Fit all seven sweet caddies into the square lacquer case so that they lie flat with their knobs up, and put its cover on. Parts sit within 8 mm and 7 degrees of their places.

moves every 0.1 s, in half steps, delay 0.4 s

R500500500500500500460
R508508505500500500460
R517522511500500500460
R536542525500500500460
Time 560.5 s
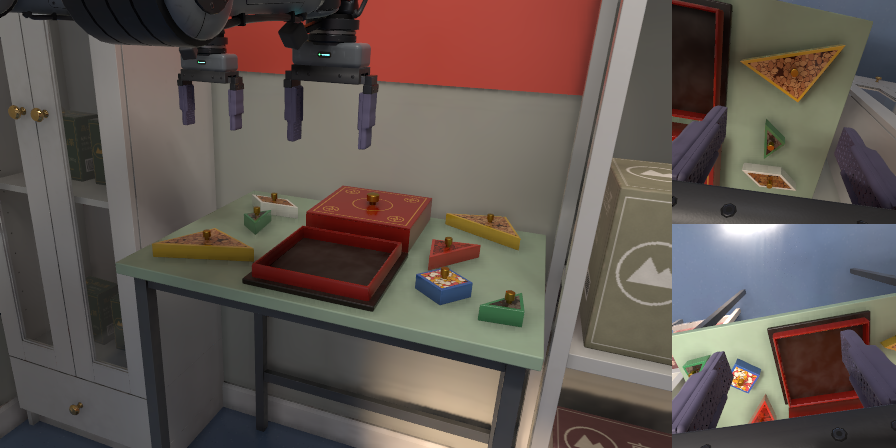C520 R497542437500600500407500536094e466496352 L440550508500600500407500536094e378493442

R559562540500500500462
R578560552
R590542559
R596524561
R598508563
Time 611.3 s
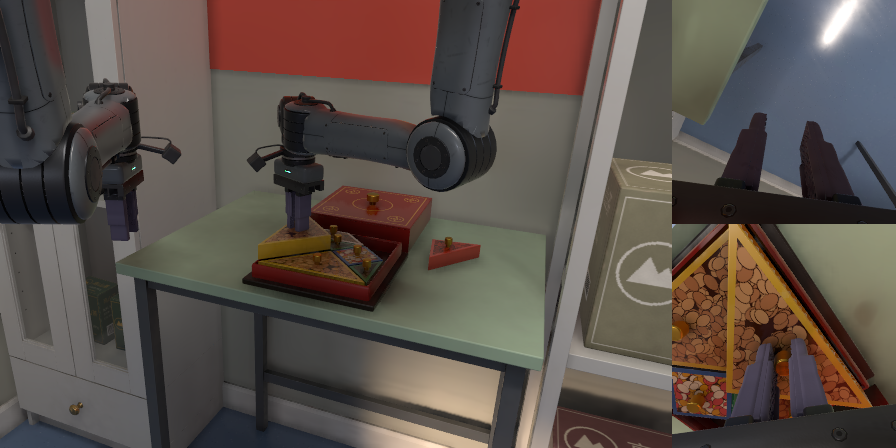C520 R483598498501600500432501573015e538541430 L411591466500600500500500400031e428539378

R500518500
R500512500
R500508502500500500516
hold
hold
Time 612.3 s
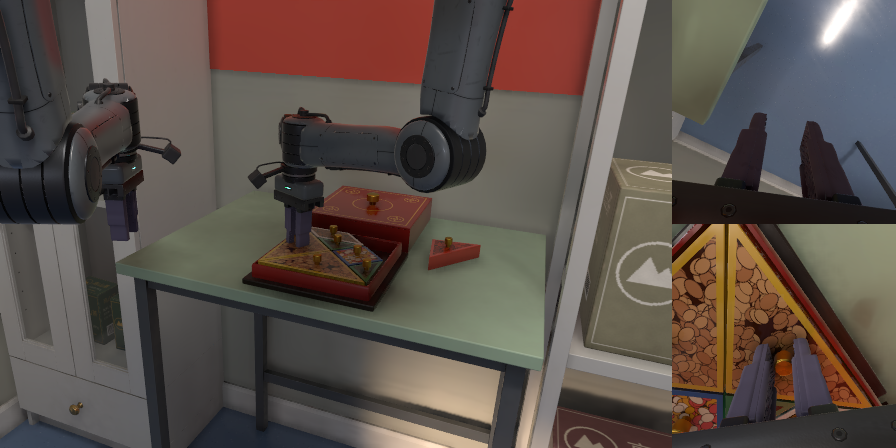C520 R483605498500600500432500573026e534541427 L410591466500600500500500400031e428539378

R500470500
R504466502
R512470503500498500500
R534484504500490500500
R560496508500484500500
R589500515500478500500
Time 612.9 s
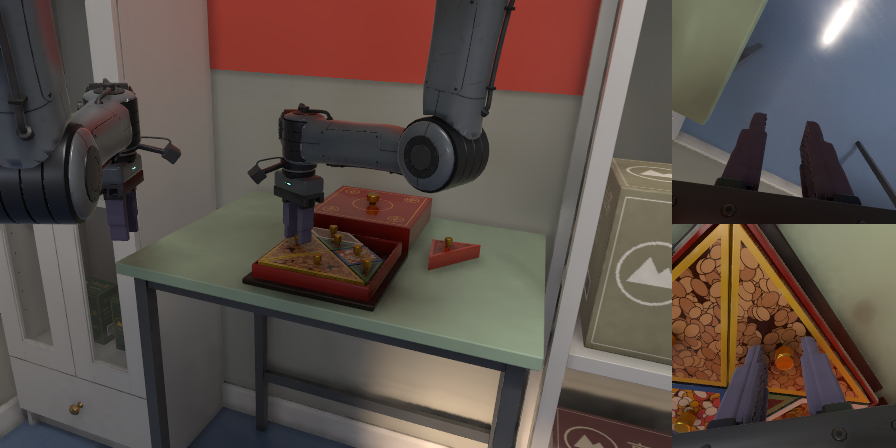C520 R483602498500600500432500573031e535541428 L410591466500600500500500400031e428539378

R611500518500470500509
R621500519500468498500
R623500519500468498500
R623500521500468500500
R623502521500468500500
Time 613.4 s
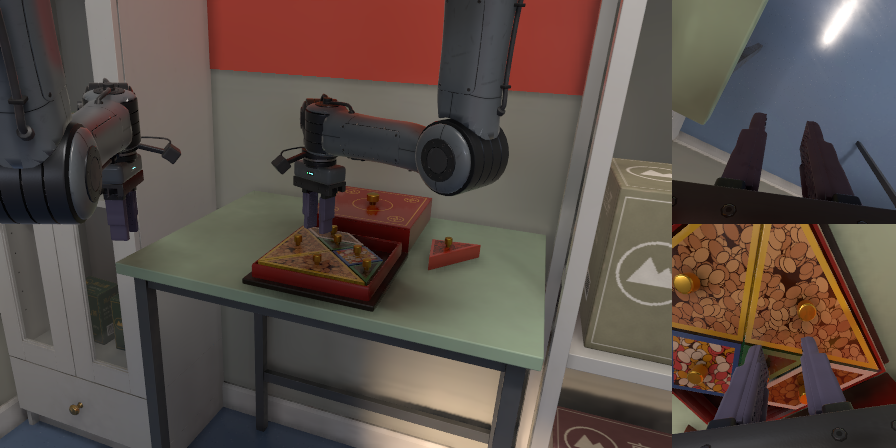C520 R499598501500600500422500563031e542541422 L410591466500600500500500400031e428539378

R623500519500466498500
R623500519500468498500
R615500520500470500500
R603500518500472500500
R573504513500480498500
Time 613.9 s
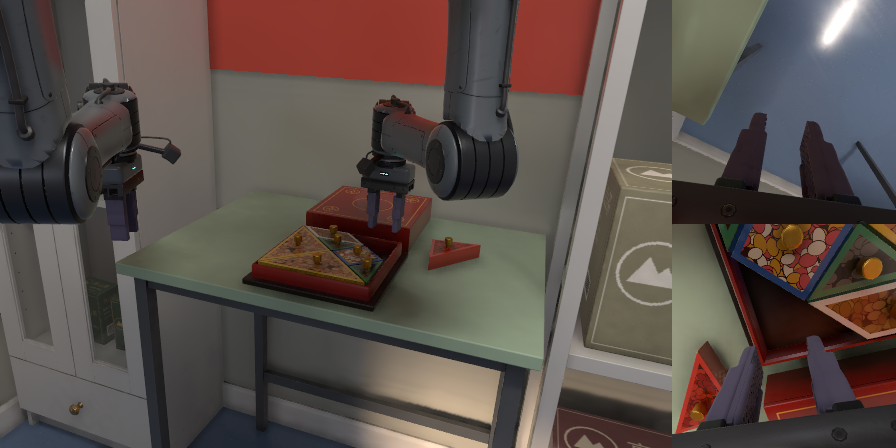C520 R533598505500600500407500536040e540541416 L410591466500600500500500400031e428539378

R546508507500488498500
R520506505
R506502502
hold
hold
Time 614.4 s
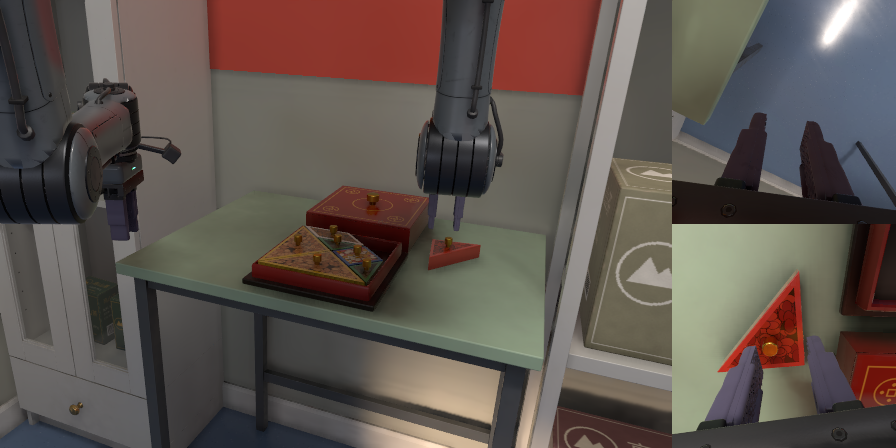C520 R558598509500600499401500513040e538541421 L411591466500600500500500400031e428539378

R500514500502500500500
R498528500
R498534498
R498532500500498500486
R500524500
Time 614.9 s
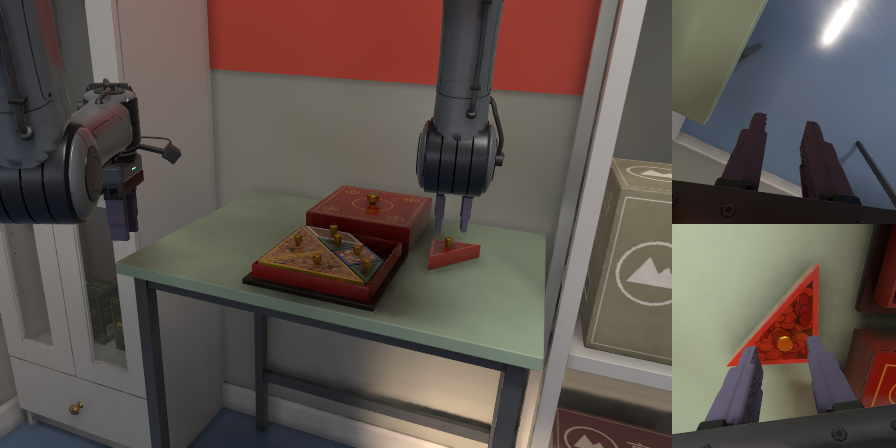C520 R561599510500600500401500511040e538541422 L411591466500600500500500400031e428539378

R500516500500500500460
R500508500
hold
hold
R500498500
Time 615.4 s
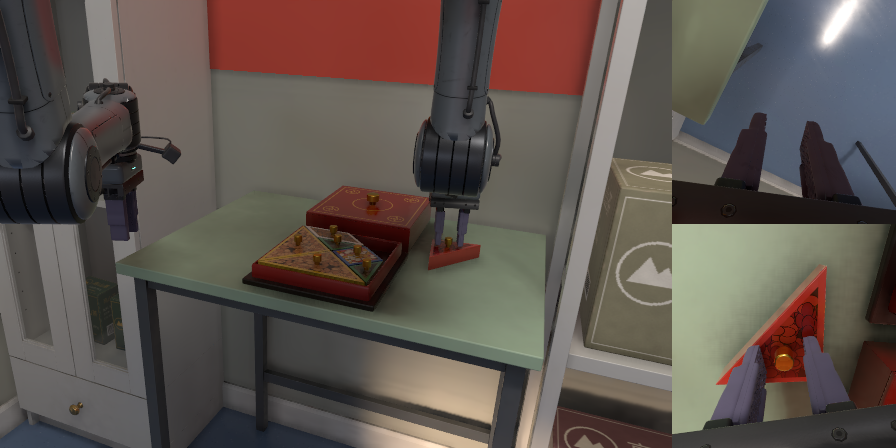C520 R560607509500600500400500510027e537541422 L410591466500600500500500400031e428539378

R496484500502506500500
R488464499500514500500
R474440494500530500500
R463424491500550500500
R445438488500572500500
R433462487498586500500
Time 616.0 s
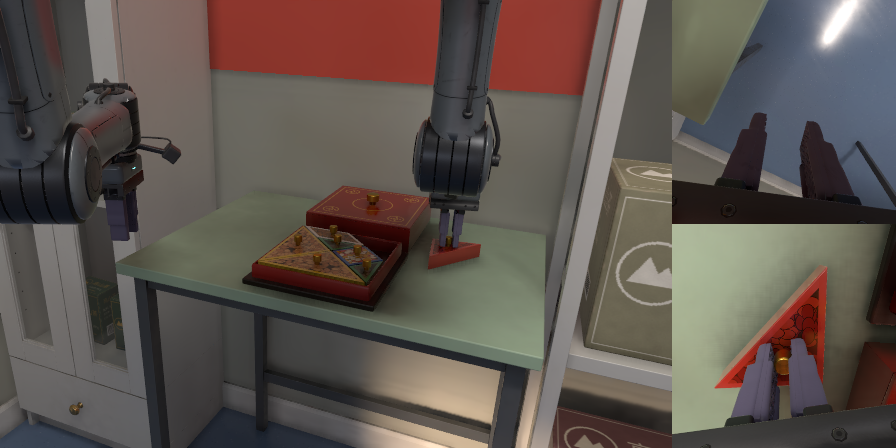C520 R560607509500600501401500512015e537541422 L410591466500600500500500400031e428539378

R427482485498592500500
R427494487500594500500
R427500485500596502500
R429502485500594502500
R435508487500584500500
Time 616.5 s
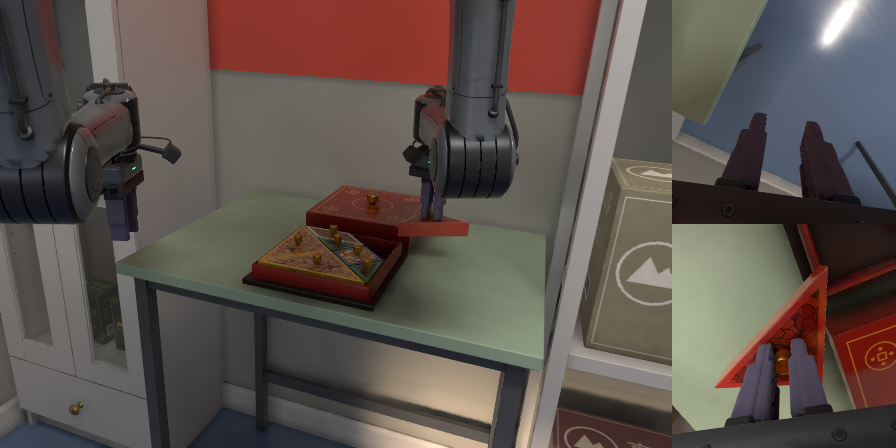C520 R546591507501600500427501568015e545541417 L410591466500600500500500400031e428539378

R445518490500572500500
R462524493500550500500
R476524494500530500500
R488514497500514500500
hold
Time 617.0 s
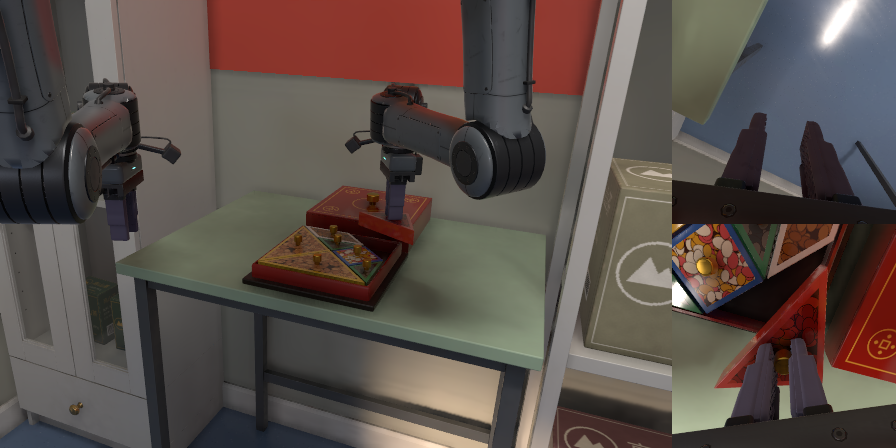C520 R528592503501600500496500600015e551540420 L410591466500600500500500400031e428539378

R502500500
R502500500
hold
hold
R500502500500500502500
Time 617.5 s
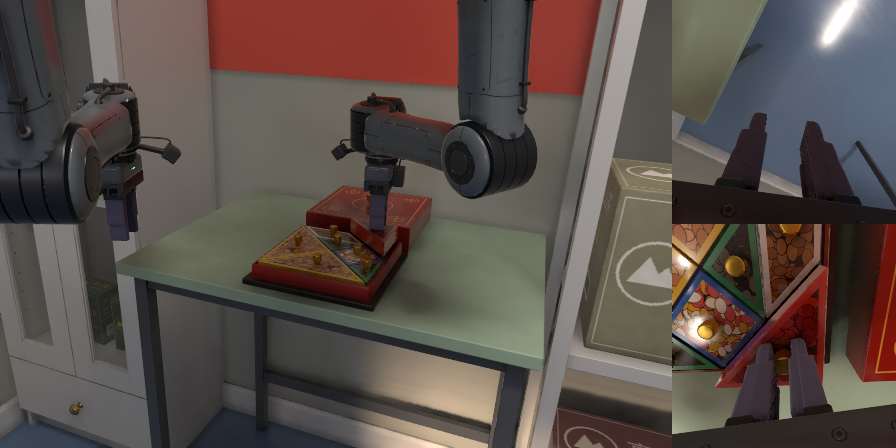C520 R522596502501600499523500597015e548541421 L410591466500600500500500400031e428539378

R500504500502502502500
R500510500
R500518500
R500524502
R500526502
